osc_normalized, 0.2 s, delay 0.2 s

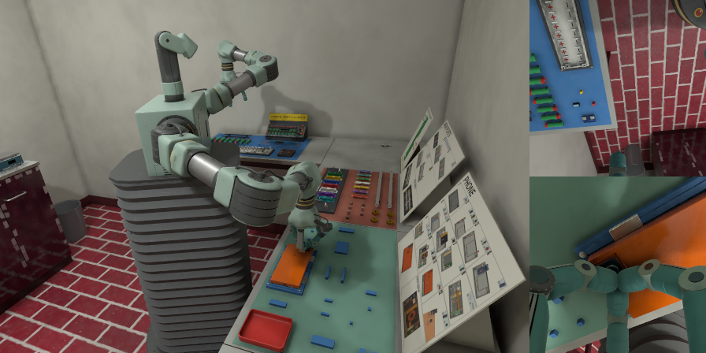R 402 -268 833, 0 0 -100, -99 -11 0, 0, tips 0 -8 133, 7 4 134, -7 4 134. L 164 588 1122, 0 0 -100, 0 -100 0, 142, tips 0 82 147, 71 -41 147, -71 -41 147. Base. Camera 281 -1075 1450, 2 91 -42, 100 -4 -6

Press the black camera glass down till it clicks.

[-0.003, 0.004, -0.033, 0.000, 0.000, 0.000, 1.00, 0.000, 0.007, -0.005, -0.009, -0.007, -0.008, 0.007, -0.004, -0.008, -0.002, 0.001, 0.000, 0.000, 0.000, 0.000, -1.00, 0.000, 0.000, 0.000, 0.000, 0.000, 0.000, 0.000, 0.000, 0.000, 0.000, 0.000, 0.000]
